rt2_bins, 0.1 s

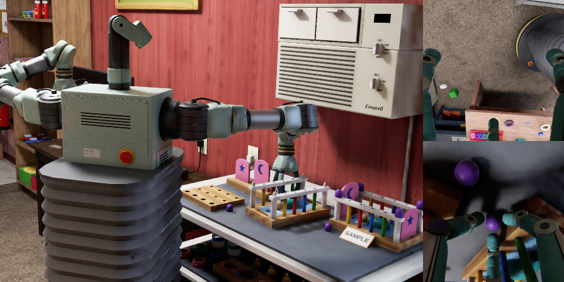R 478 -436 39, -20 -3 -98, -65 -74 15, 29, tips 0 -23 147, 20 11 146, -20 11 146. L 370 372 288, 0 0 -100, 0 -100 0, 142, tips 0 82 147, 71 -41 147, -71 -41 147. Base. Camera -1393 -652 669, 94 25 -23, 26 -97 2

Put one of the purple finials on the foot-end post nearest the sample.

0 128 128 128 128 128 128 202 128 128 128 128 128 128 128 128 128 128 128 128 128 128 128 0 128 128 128 128 128 128 128 128 128 128 128 128
